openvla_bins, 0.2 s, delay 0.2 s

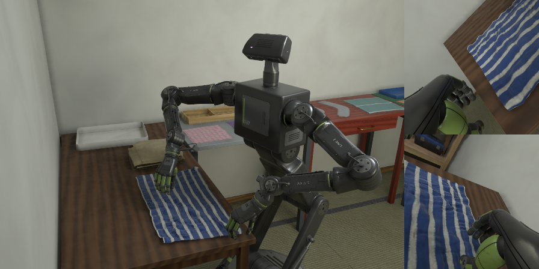R -140 235 1630, -3 95 30, -30 28 -91, 38, tips 15 20 125, 21 73 125, 4 73 125, -13 74 122, -28 76 110. L 140 357 1380, -1 93 37, 99 -4 13, 38, tips 15 -20 124, 21 -73 125, 4 -73 125, -13 -74 122, -27 -76 109. Base. Camera 899, -1 -93 -37

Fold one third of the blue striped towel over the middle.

127 138 110 133 115 121 104 128 128 128 128 129 128 128 129 128 128 129 128 128 128 128 127 126 134 128 152 138 101 128 128 128 128 128 128 128 128 128 128 128 128 128 128 128 128 128 128
